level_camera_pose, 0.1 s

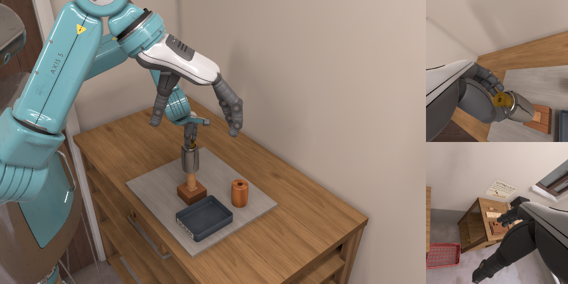R -30 331 515, 0 100 0, 99 0 -12, 96, tips 15 -12 123, 21 106 124, 4 106 125. L -78 756 1063, 0 100 1, -11 0 -99, 32, tips 14 -23 124, 24 -70 125, 6 -69 125. Base. Camera 1005, 0 58 81, 100 1 0
R492583379500600500599500488096t500500500i500500500m500500500 L480689516500600501489500401032t500500500i500500500m500500500 B500500500

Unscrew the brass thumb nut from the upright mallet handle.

L480689516500600500443500418039t500503500i500496500m500496500
